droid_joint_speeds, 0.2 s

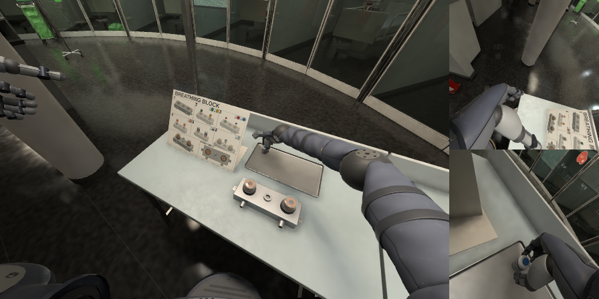R joints 75 12 -107 40 73 -32 36, 743 -126 41, 0 1 -100, 99 15 0, 21, tips 15 21 124, 15 70 125, 6 43 74, -10 40 66, -21 39 60. L joints 36 112 3 128 95 -92 149, 393 409 508, 71 -27 -65, 6 -90 43, 96, tips 15 12 123, 21 -106 124, 4 -106 125, -13 -107 122, -28 -104 102. Torso joints 772. Base. Camera 129 10 663, 68 8 -73, 12 -99 0

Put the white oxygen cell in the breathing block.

[0.00, 0.00, 0.00, 0.00, 0.00, 0.00, 0.00, 0.84, 0.001, 0.013, -0.001, 0.001, -0.013, 0.001, 0.001, 0.000, 0.005, 0.000, 0.000, 0.000, 0.000, 0.000, 0.000, 0.00, 0.00, 0.00, 0.00, 0.00, 0.00, 0.00, 0.00, 0.000, 0.000, 0.000, 0.000, 0.000, 0.000, 0.000, 0.000, 0.000, 0.000, 0.000, 0.000, 0.000, 0.000, 0.000, 0.000, 0.000, 0.000, 0.00]
